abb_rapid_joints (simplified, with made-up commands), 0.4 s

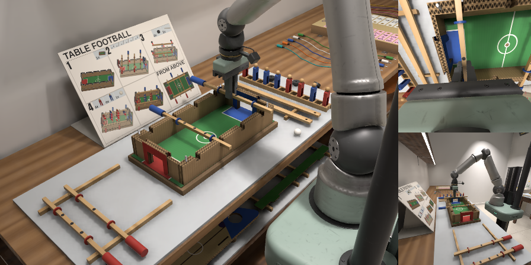R joints 40 23 28 110 -14 50 -4, 487 -138 111, 1 0 -100, 2 100 0, 9. Torso joints 430. Base. Camera -188 711 715, 57 -59 -57, -74 -67 -4
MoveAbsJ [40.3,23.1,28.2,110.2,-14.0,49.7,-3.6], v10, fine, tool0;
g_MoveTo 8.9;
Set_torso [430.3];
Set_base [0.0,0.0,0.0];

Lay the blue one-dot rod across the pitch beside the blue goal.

MoveAbsJ [39.3,25.0,27.1,111.4,-15.3,46.8,-2.5], v60, fine, tool0;
g_MoveTo 0.0;
Set_base [0.0,-0.2,0.0];
